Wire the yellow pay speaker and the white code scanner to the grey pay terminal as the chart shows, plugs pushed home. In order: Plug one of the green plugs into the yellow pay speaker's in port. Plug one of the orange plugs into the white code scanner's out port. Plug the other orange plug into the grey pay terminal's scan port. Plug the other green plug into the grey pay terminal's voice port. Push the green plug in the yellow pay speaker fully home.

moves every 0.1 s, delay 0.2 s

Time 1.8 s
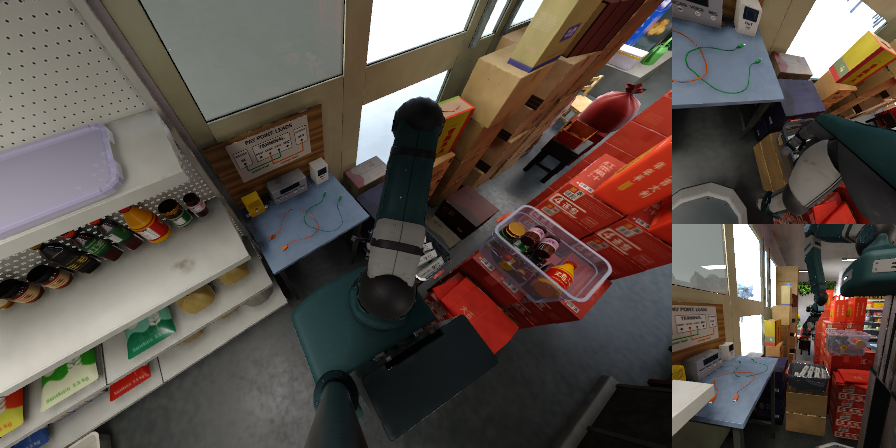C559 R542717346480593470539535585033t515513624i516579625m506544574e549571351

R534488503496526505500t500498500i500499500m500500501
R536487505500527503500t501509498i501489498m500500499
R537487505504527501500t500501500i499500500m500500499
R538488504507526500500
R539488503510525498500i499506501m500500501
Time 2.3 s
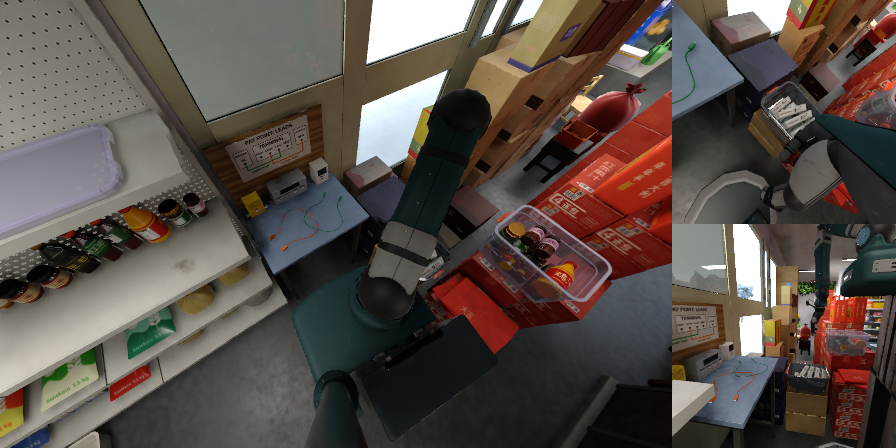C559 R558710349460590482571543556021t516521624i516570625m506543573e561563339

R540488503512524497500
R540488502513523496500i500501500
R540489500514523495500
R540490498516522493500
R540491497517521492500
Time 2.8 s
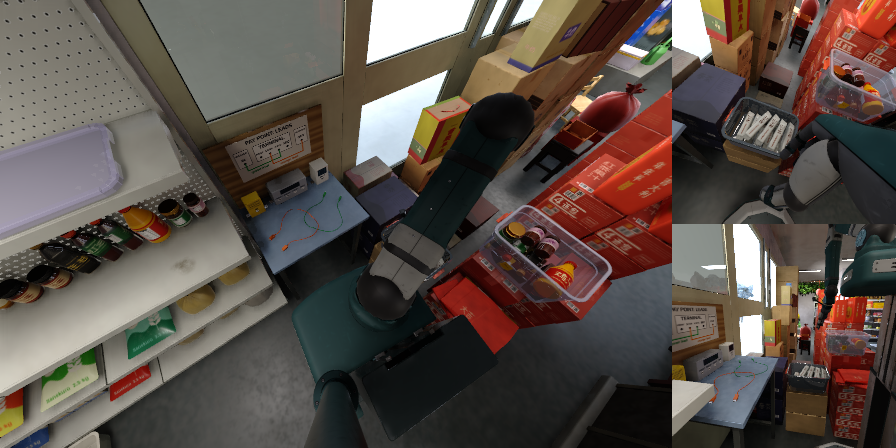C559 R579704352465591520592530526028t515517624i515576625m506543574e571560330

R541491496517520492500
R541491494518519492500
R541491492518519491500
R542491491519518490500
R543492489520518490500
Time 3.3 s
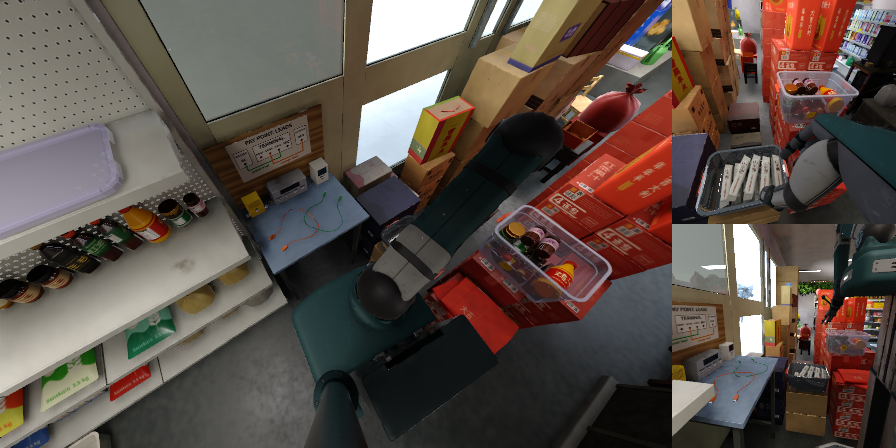C559 R602698351492581558599512496028t515517624i515576625m506543574e583566324

R543493487520517489500
R537494487517514490500
R529495488513510492500
R518497492509507495500
R507499496504503497500
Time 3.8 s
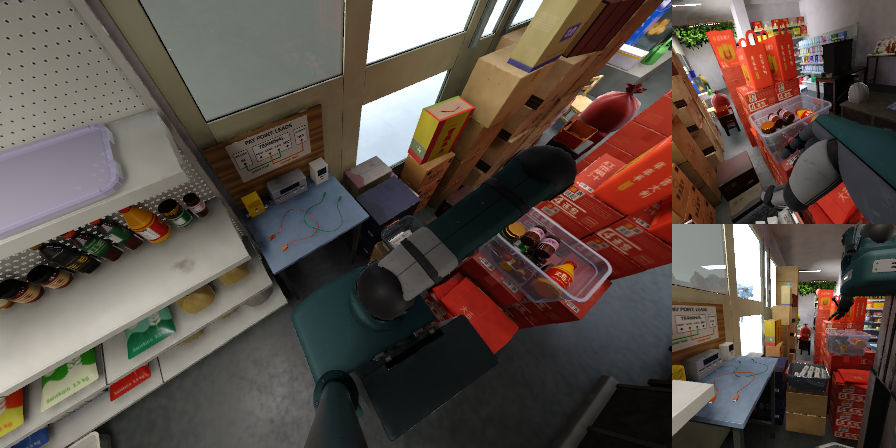C559 R624693346523558578596501471028t515517624i515576625m506543574e595578319

hold
hold
B500500501
B500500507
B500500519
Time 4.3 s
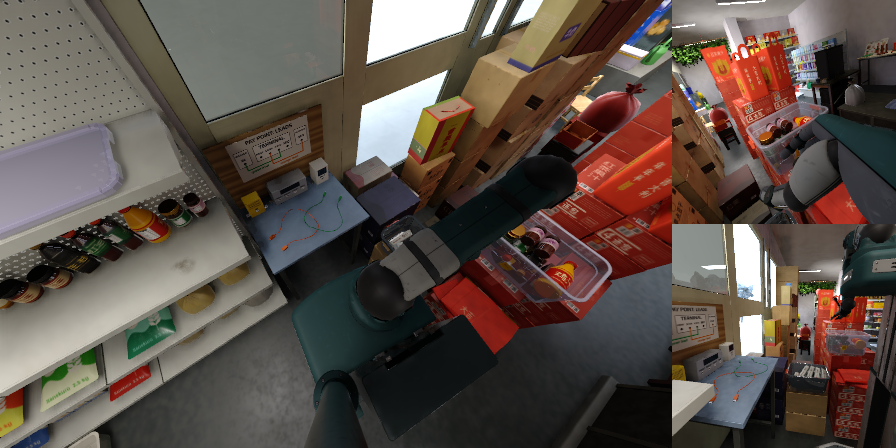C559 R626693345527554580595500469028t515517624i515576625m506543574e597580318

B500500533
B500500544
R500500501 B500500554
B500500562
R499500501 B500500569
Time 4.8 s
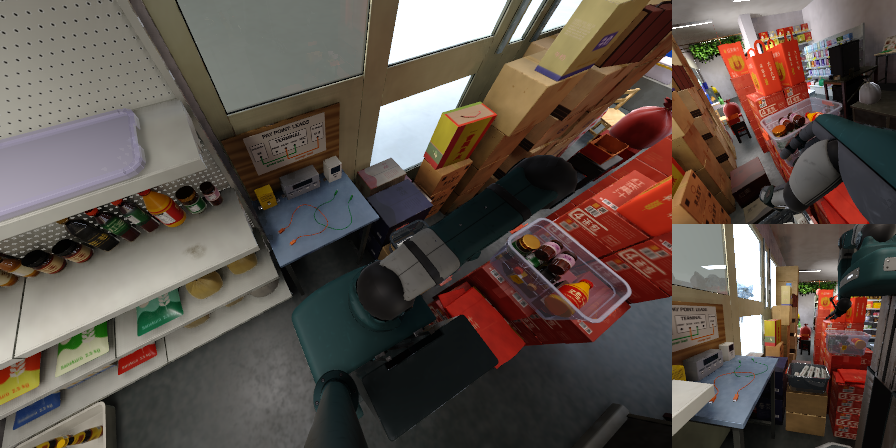C559 R626693346526555580595500469028t515517624i515576625m506543574e597580318

B500500574
B500500576
R500500500500500500500 B500500576
B500500574
B500500569
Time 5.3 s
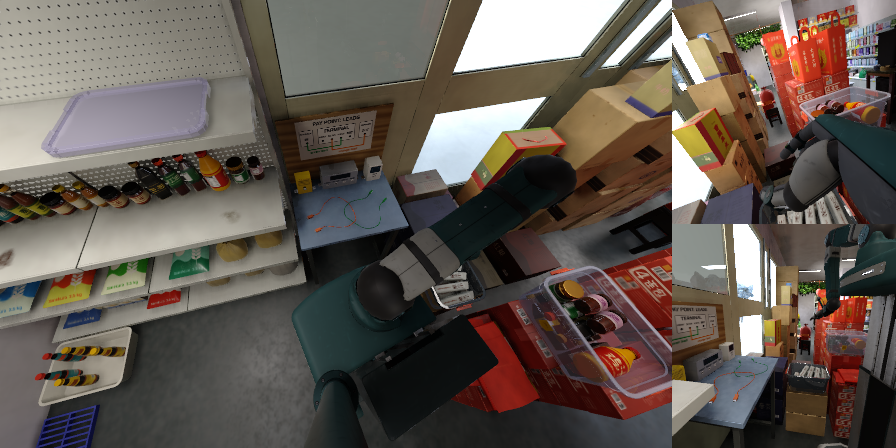C559 R626693346526554580595500469028t515517624i515576625m506543574e597580319

B500500563
B500500555
B500500545
R500500499 B500500533
B500500521
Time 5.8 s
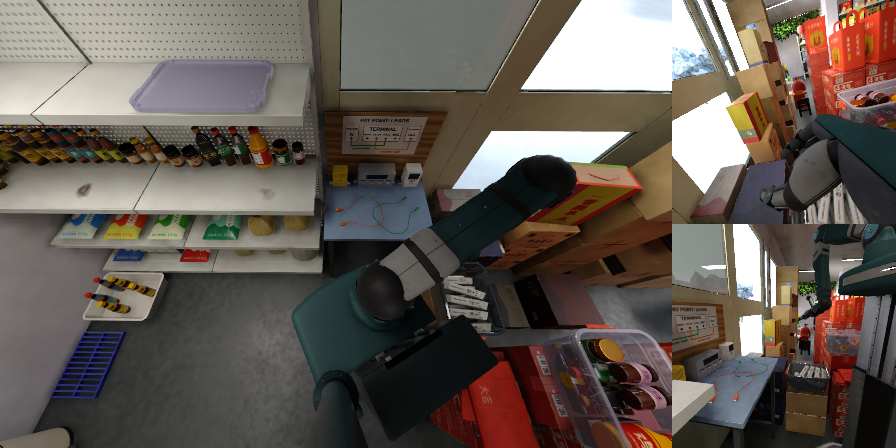C559 R626693346526555580595500469028t515517624i515576625m506543574e597580318

B501500509
R501500500 B507500507
B518500513
B531501525
R497500503 B543501535
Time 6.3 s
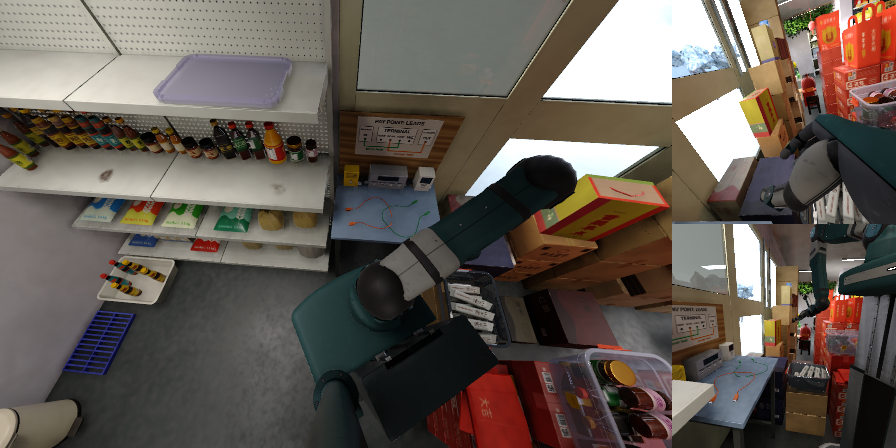C559 R625693346526554580595500469028t515517624i515576625m506543574e596580320

B552502541
R499500501 B558502547
B562503550
B562503550
B559503547
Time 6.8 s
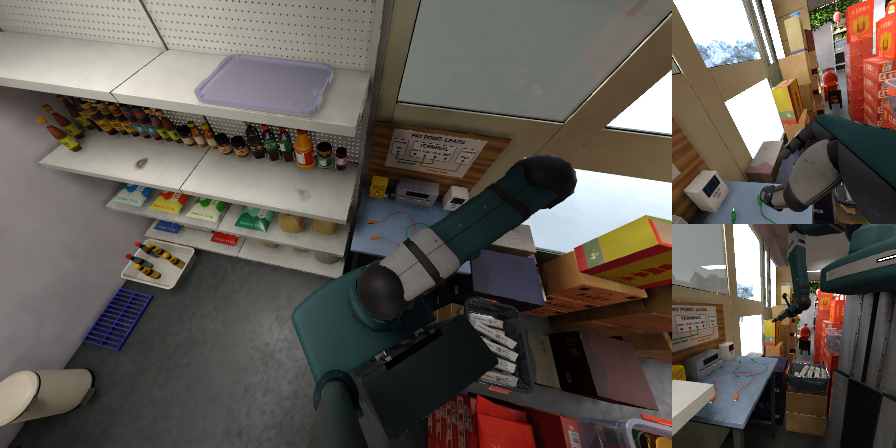C559 R625693346526554580595500469028t515517624i515576625m506543574e596580319

B554502542
B546502536
B534501528
B522501517
R502499497
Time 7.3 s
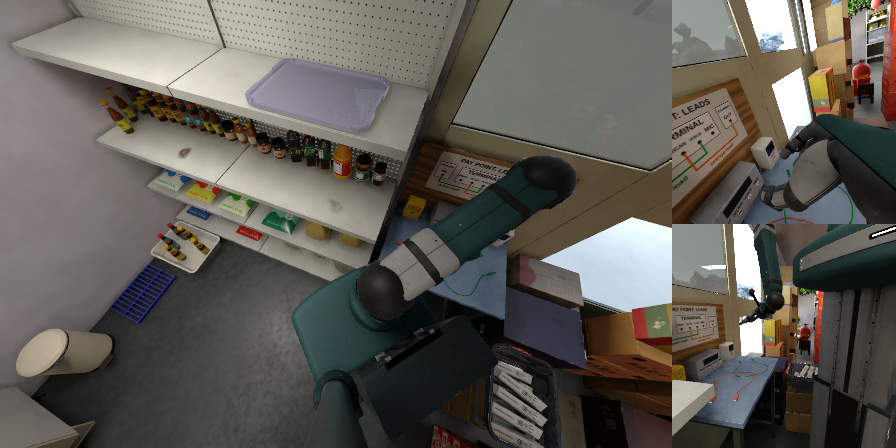C559 R626693345526555579595500469028t515517624i515576625m506543574e597580317

hold
R501500498
hold
hold
hold
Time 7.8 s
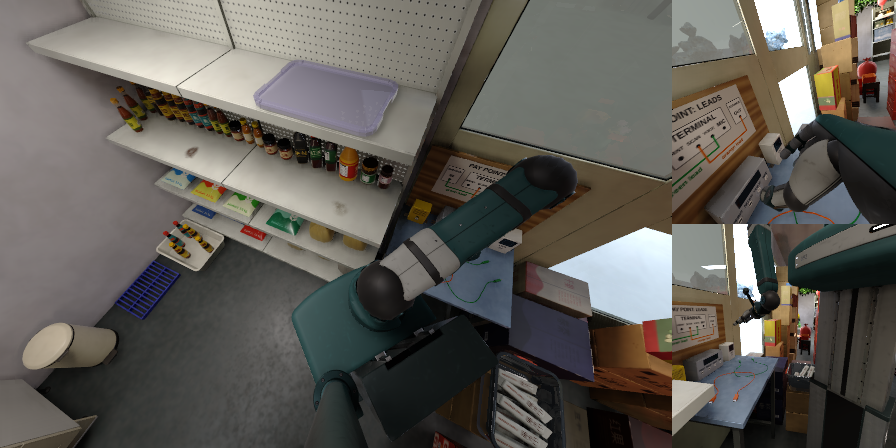C559 R626693346526555580595500469028t515517624i515576625m506543574e597580319

hold
hold
hold
hold
R500501500
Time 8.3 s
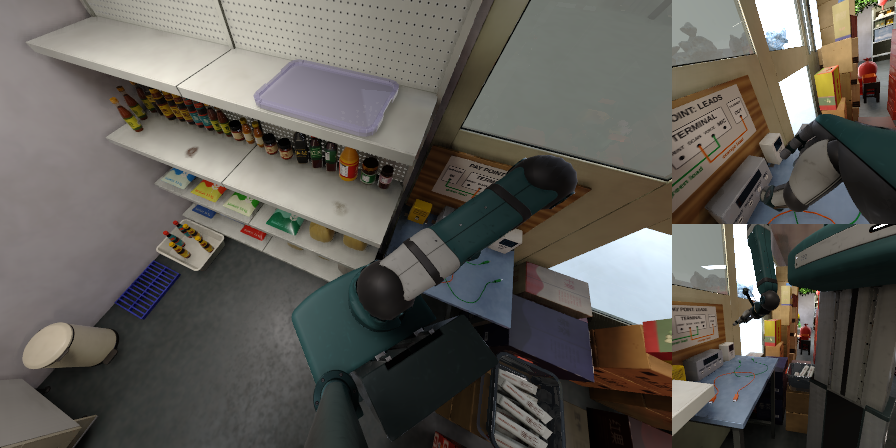C559 R626693346526555580595500469028t515517624i515576625m506543574e597580318

R500504500e500505500
R500509500e500509500
R500514500e500514500
R500519500e501519500
R500523499e501523501
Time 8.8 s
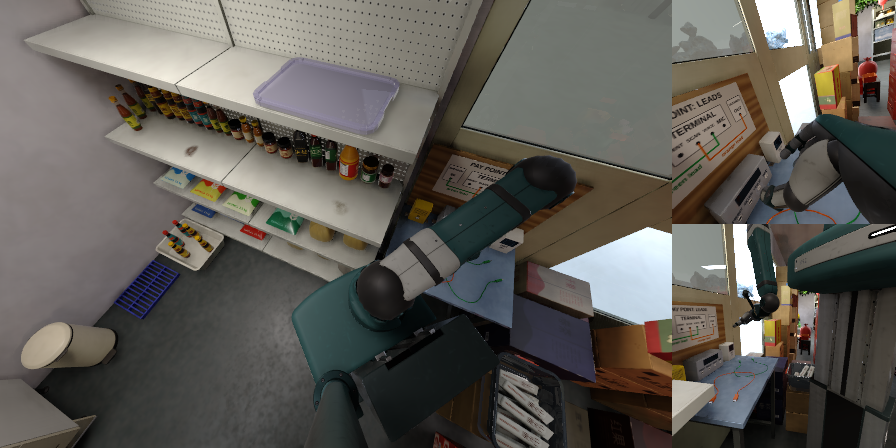C559 R626693346526555580595500469028t515517624i515576625m506543574e597580318

R500525500e502525501
R500522500e501523501
R500518500e500518500
R500518500e500518499
R500518500e499518499
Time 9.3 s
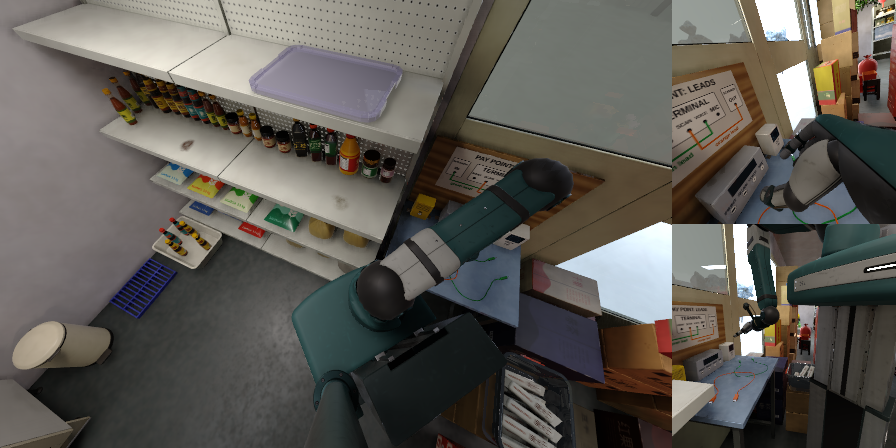C559 R626695346526555580595500469028t515517624i515576625m506543574e598582319

R500521500e500521500
R500520500e500521500
R500519500e500519500
R500518500e500518499
R500520499e500520500
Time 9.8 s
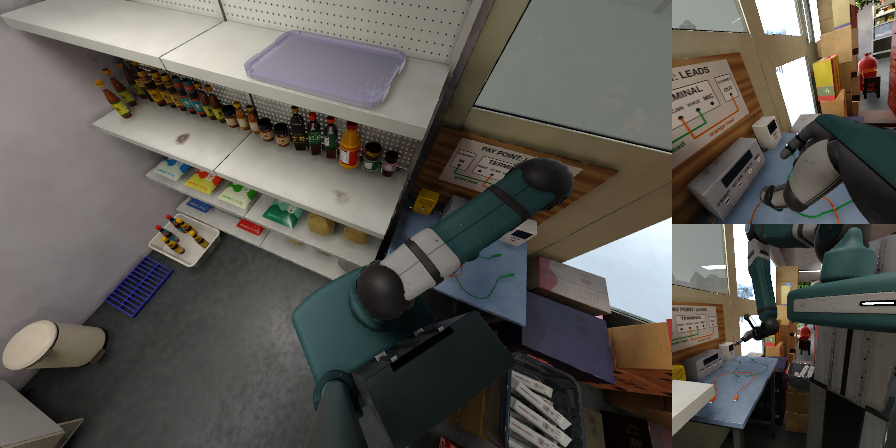C559 R626695346526555580595500469028t515517624i515576625m506543574e597582319

R500520499e500520499
R500520500e500520500
R500519500e500519500
R500520500e500520500
R500520500e500520500
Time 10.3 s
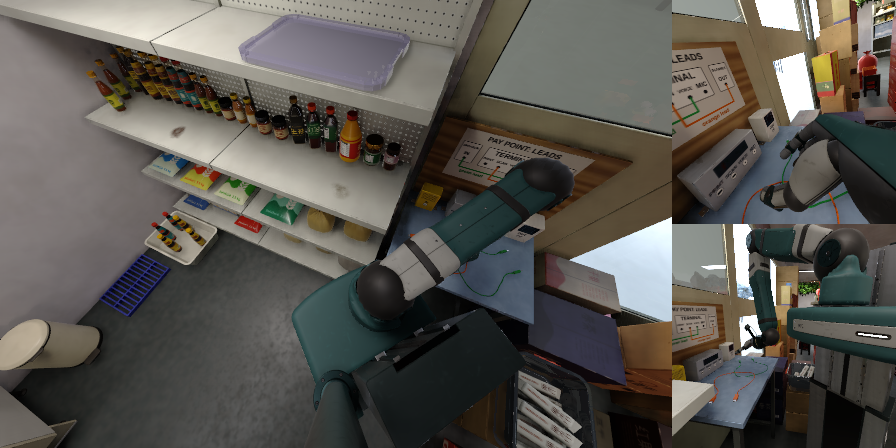C559 R626695346526555580595500469028t515517624i515576625m506543574e597582319

R500519500e500519500
R500519500e500519500
R500519500e500519500
R500519500e500519500
R500518500e500518500
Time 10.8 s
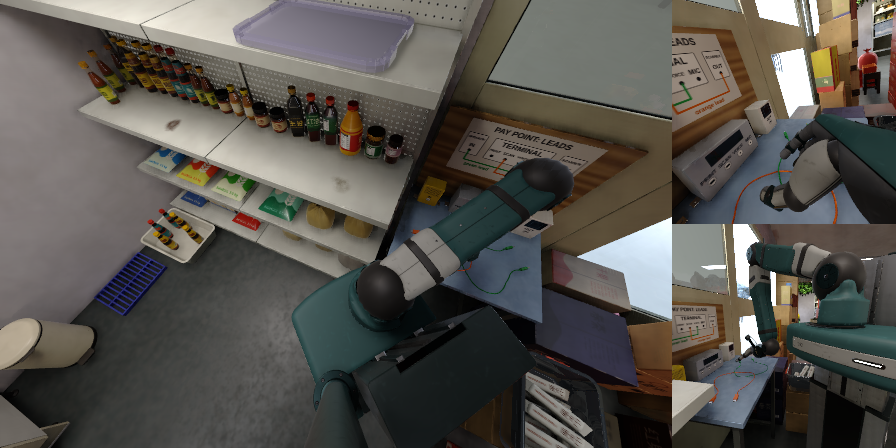C559 R626695346526555580595500469028t515517624i515576625m506543574e597582319

R500518500e500518499
R500516500e499516499
R500513499e497513498
R500508499e498508498
R500504500
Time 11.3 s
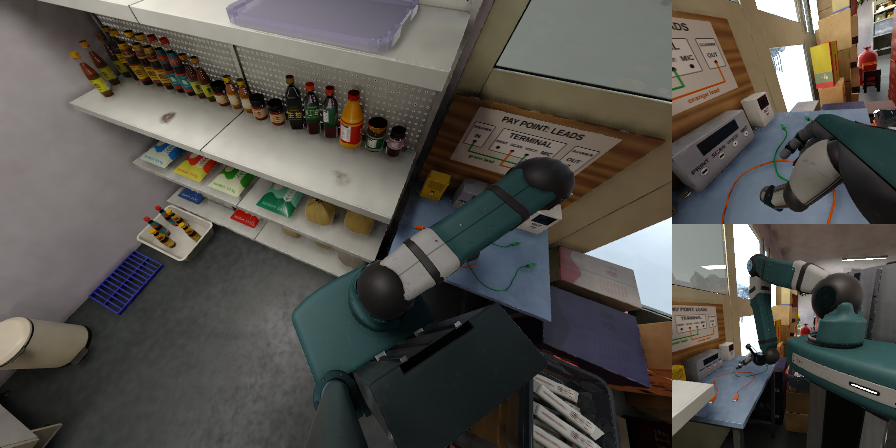C559 R626693346527554580595500469028t515517624i515576625m506543574e597580318

hold
R500501500
hold
hold
R514502501500501500500
R529503503500503500500
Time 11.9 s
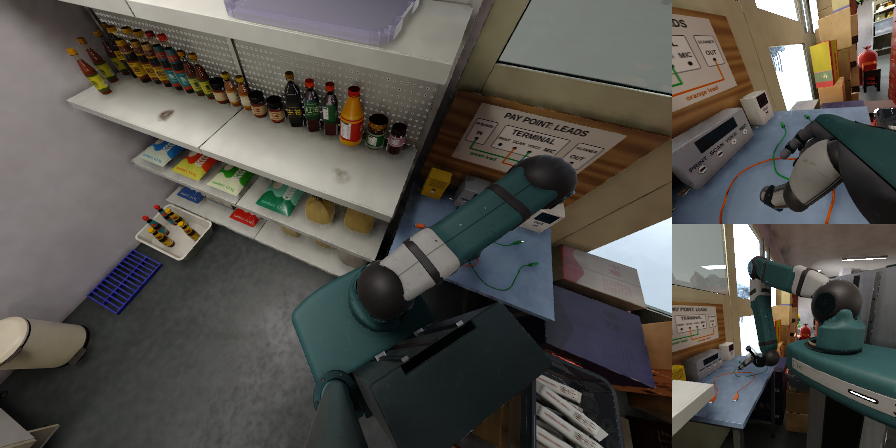C559 R626693346526555580595500469028t515517624i515576625m506543574e597580318

R539503503500504500500
R545503503500504500500
R547505503500504500500
R547507503500504500500
R547508503499503500500
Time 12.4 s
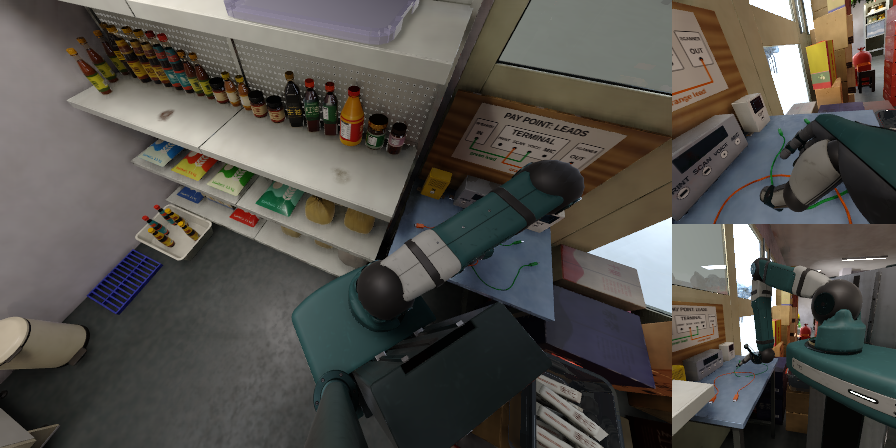C559 R644694348531554578593500463028t515517624i515576625m506543574e600581314

R547509502499503500500
R546512501500503500500
R546514501500503500500
R546515501500503500500
R544515501500503500500
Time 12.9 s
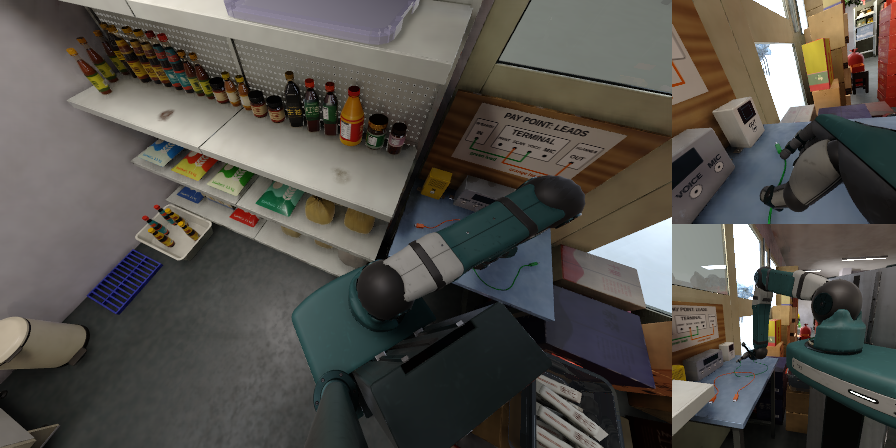C559 R669700350535554576591500458028t515517624i515576625m506543574e604590312

R536512501
R526509500499501500500
R514504498
R504501497500501500500
R500500498
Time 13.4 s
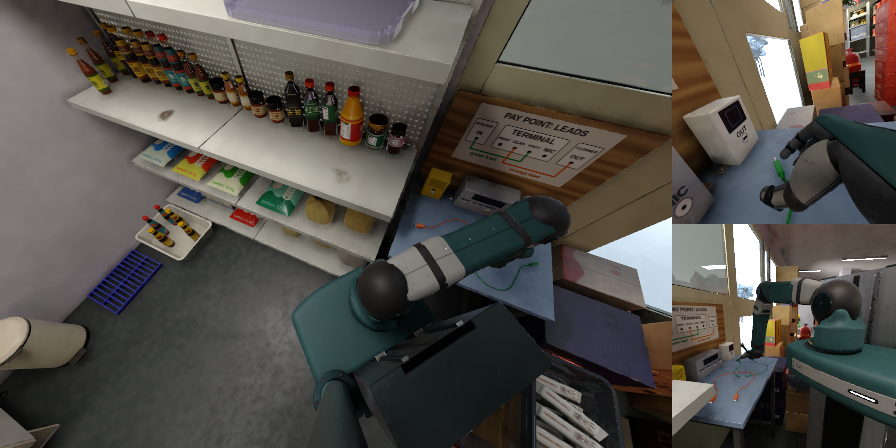C559 R688706351538555575589500455028t515517624i515576625m506543574e607600310

hold
R501501500499500501500
R506502501498500506500
R511503502496500510500
R513505502495500512500
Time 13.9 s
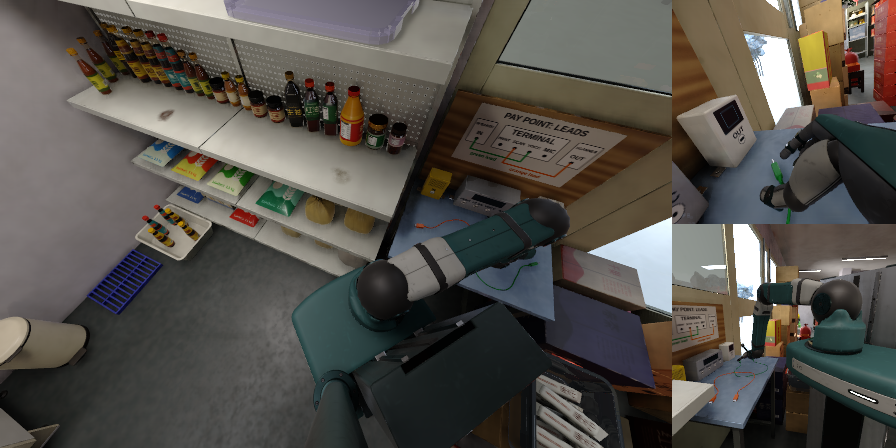C559 R689707351537556574589501454028t515517624i515576625m506543574e608600310

R512507502495500512500
R507511501497500508500
R502513501
R496510508501498497500
R492505518502497494500
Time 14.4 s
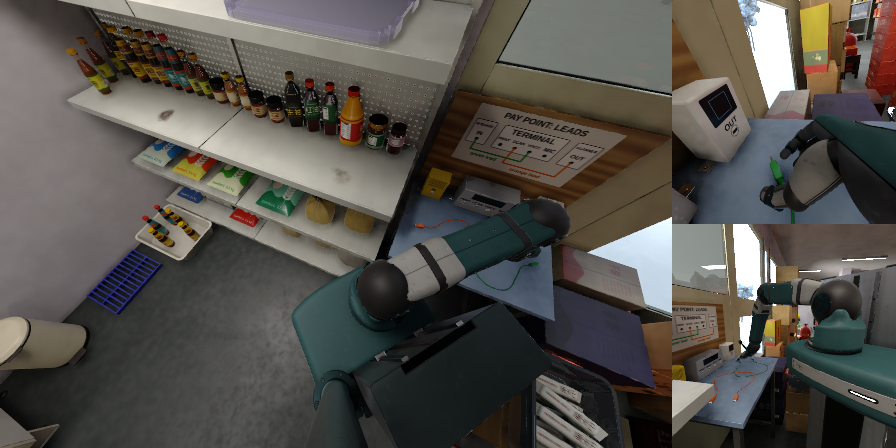C559 R694712352526566570587514454028t515517624i515576625m506543574e608602310

R490503523503496492500
R490503521504496492500
R496504508504499491500
R502505495504501491500
R503503493503501494500
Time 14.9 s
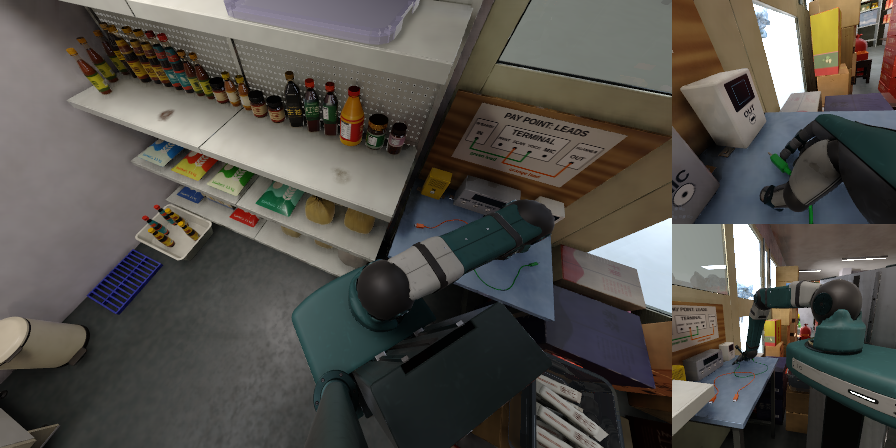C559 R690714361530560574591505459028t515517624i515576625m506543574e607609314

hold
hold
hold
R502499500
R504498500
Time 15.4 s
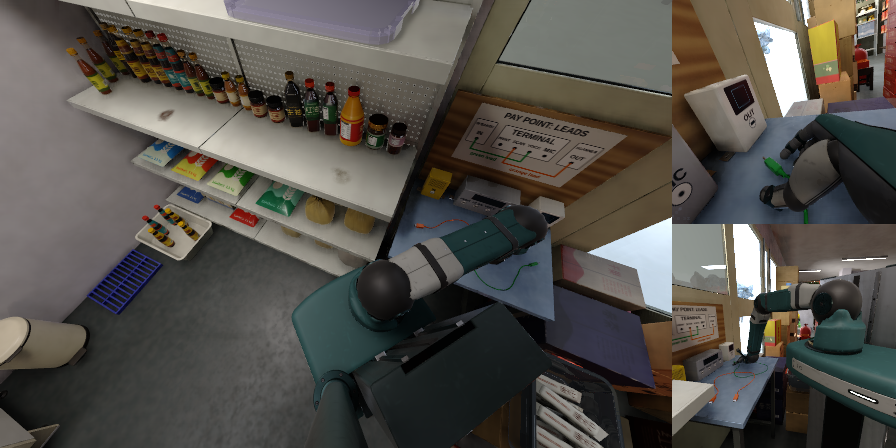C559 R691715359535555576591500458028t515517625i515576625m506543574e608611313

R505499500
R504501500
hold
R501500500500500500500
R500500500
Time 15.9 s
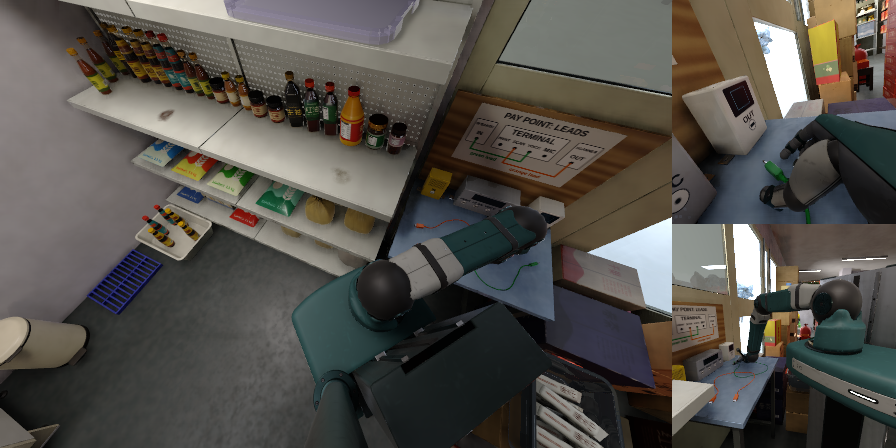C559 R693715359535555576591500458028t515517624i515576625m506543574e608612313

hold
Rt500506500i500495500
hold
Ri500495500
Rt500504500i500495500
Rt500504500i500495500
Rt500504500i500495500
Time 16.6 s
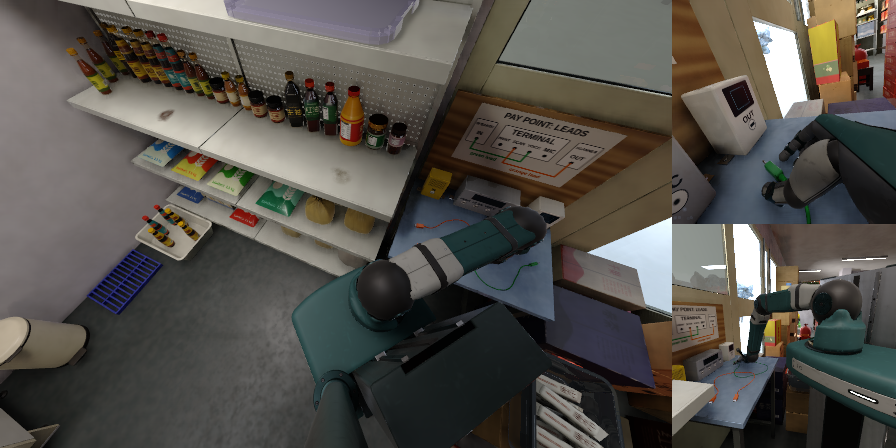C559 R693715359535555576591500458020t516523625i515571625m506543574e608612313

Rt500505500i500495500
Rt499505500i500495500
Rt499505500i500494500
Rt499505500i500494500
Rt500505500i501494500
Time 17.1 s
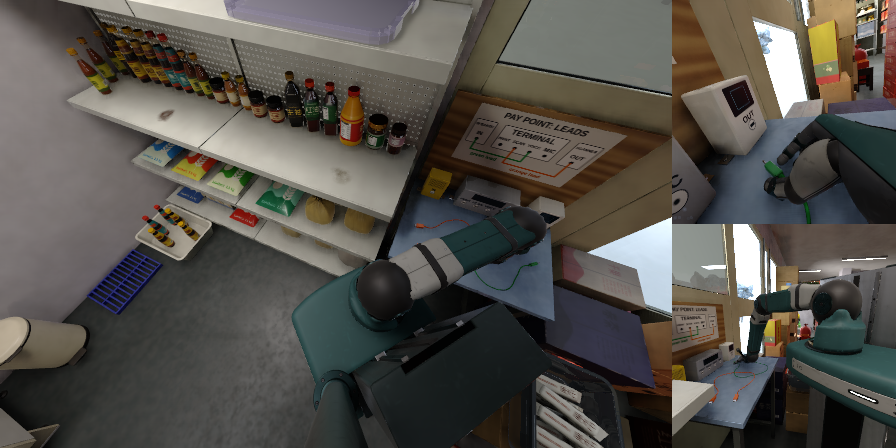C559 R693715359535555576591500458009t515529625i515563626m506543574e608612313

Rt500506500i501494500
Rt500504499i501496499
Rt501510496i502489495m500500498
Rt501517493i503483492m500500497
Rt501512496i502488496m500500497
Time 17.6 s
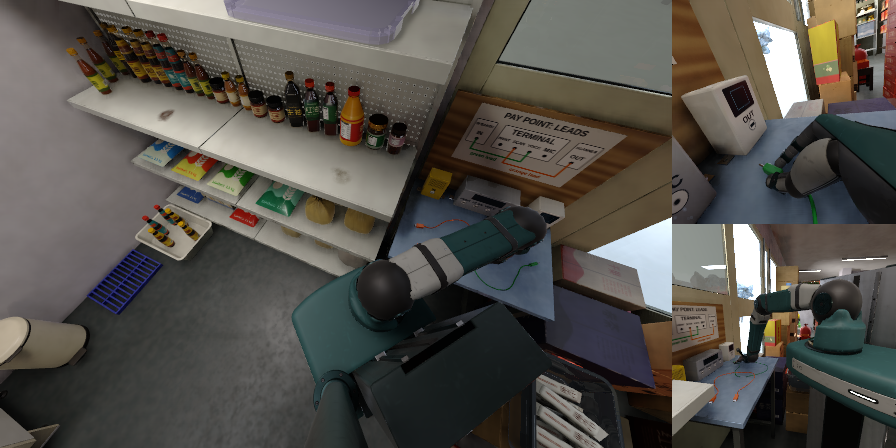C559 R693715359535555576591500458003t515533625i516558626m506543574e608612313

Rt501509497i501491497m500500497
Rm500500497
Rm500500497
Rm500500497
hold
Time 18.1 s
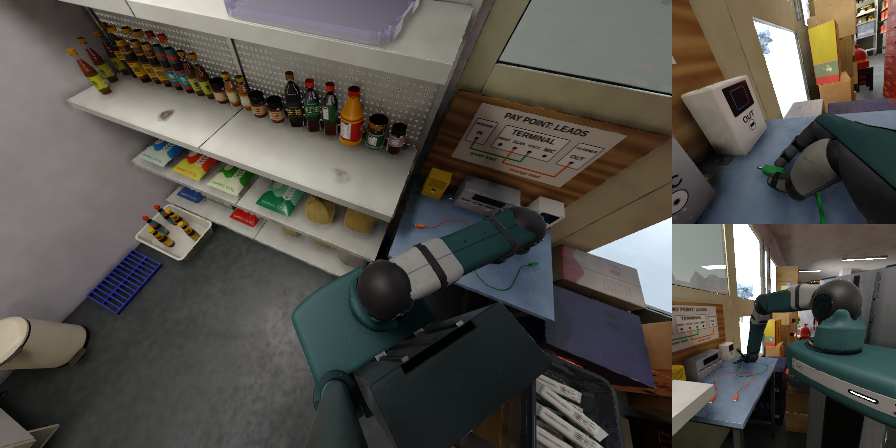C559 R693715359535555576591500458001t515535624i516557625m506544569e608612313

R500498500501500500500t502508498m500500497
R497486501503501502500
R492475503504502504500m500500497
R479477510505501506500t502510497
R464487517506499507500m500501498
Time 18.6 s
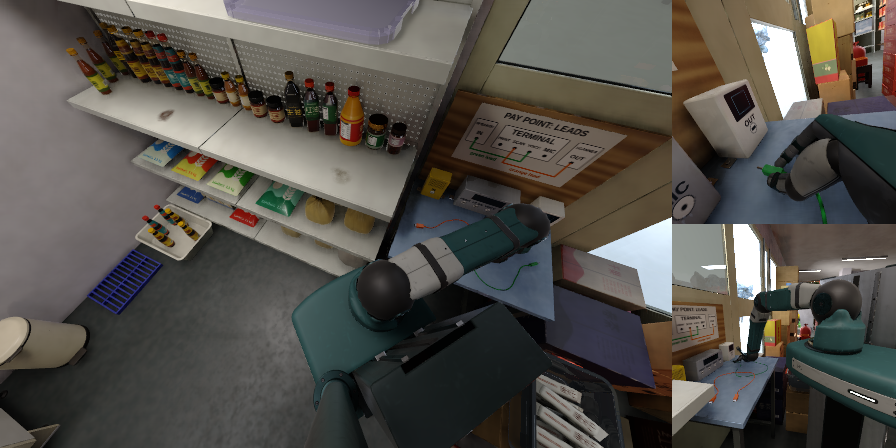C559 R692709360535553577590504456001t515534624i516557625m506544565e607606313

R457495521506498507500t502512496i502488495
R455499523506497506500t502514495i502486494
R454501523505497506500t503516495i503484494
R454501523505497506500t503518494i503482493
R454501523504496506500t503520492i503480491
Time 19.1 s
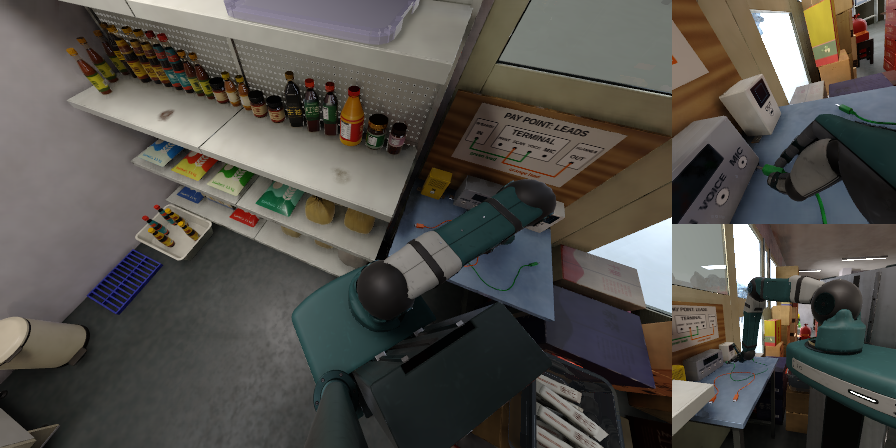C559 R669706370526549583590519460001t515535624i516557625m506545563e601595321

R454500523504496507500t503519493
R454500523504496507500i500479490
R454501523504496507500t504517494i492484493
R454501523504496507500t506514495i492487494
R454500523503495507500t507512496i497485494m500500499
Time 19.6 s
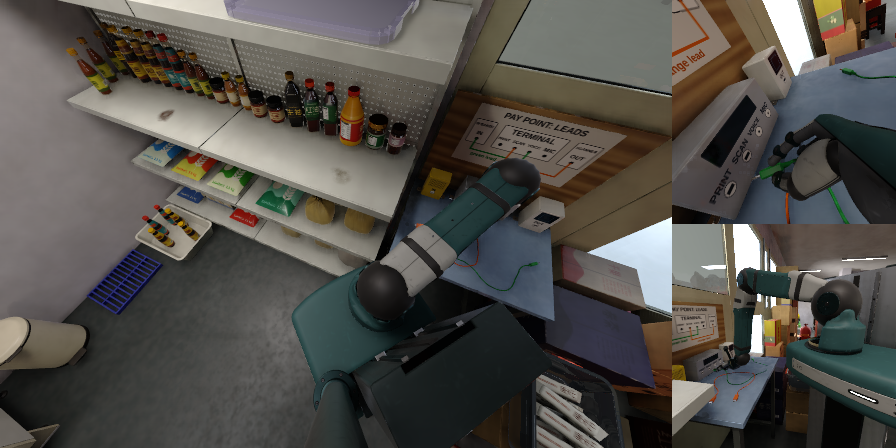C559 R645706382515544588589533468000t509539622i522555625m506545563e593590330

R454500523503495507500t507506499i500490497
R454501523503495507500
R455501524503495507500
R459501525502496508500t503509497
R474502526502498508500t503511497i501489496
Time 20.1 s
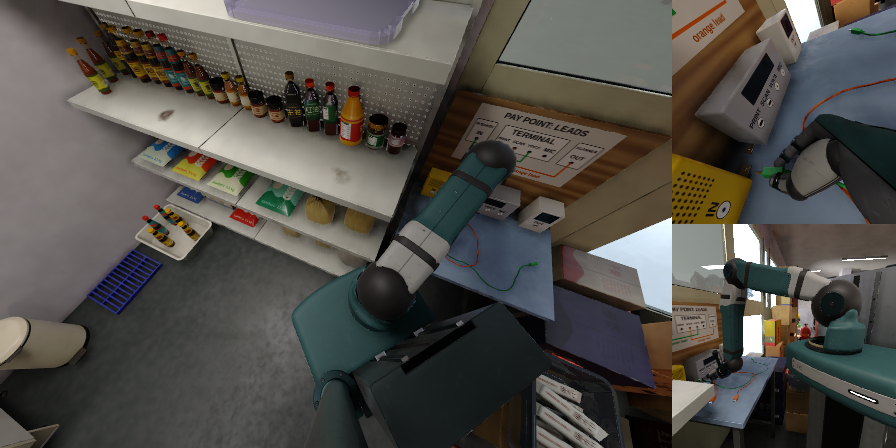C559 R620706394502540592586546478001t513535624i517557626m506545562e583588340

R490503523502500507500t502511497
R498502514501501504500t502509497i501490496
R500500505
hold
hold
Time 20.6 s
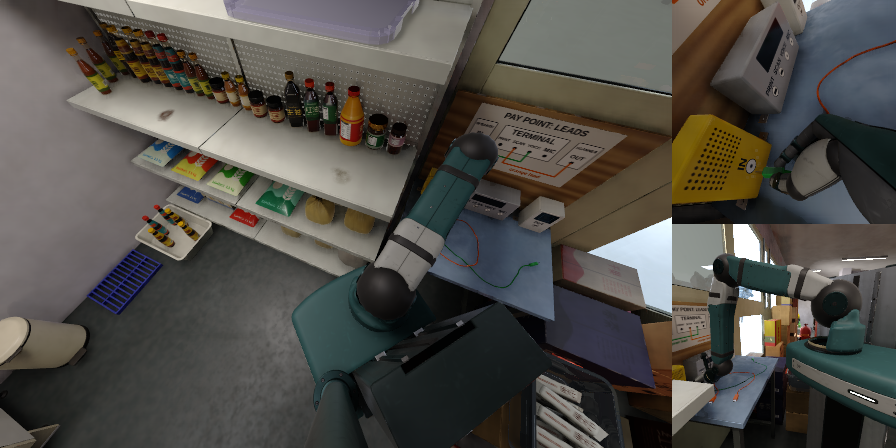C559 R614707403497538593581555480001t512535624i517557626m506545562e578588344

R500501500501502503500
R500501500502504506500
R499500500502506508500
R499500500503507509500
R500501501503508509500
